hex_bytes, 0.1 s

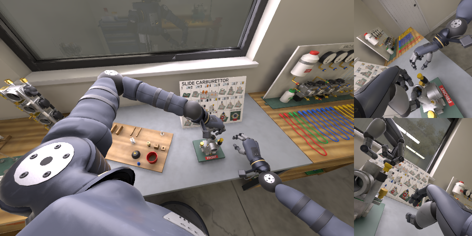R 317 562 331, -16 70 70, 5 -70 71, 23, tips 15 28 124, 24 66 125, 6 66 126, -10 40 66, -21 39 60. L 181 495 328, 10 99 0, -97 10 -23, 5, tips 18 -32 107, 18 -62 108, 7 -43 74, -10 -40 66, -21 -39 60. Base. Head 32 48. Camera 634, 0 74 67, 100 0 0

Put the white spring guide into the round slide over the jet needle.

800800800800800800C298008008008008008008008008008008008008008008008007FA7CE800800800F20800800800800800800800800800800800800800800800800800800800800
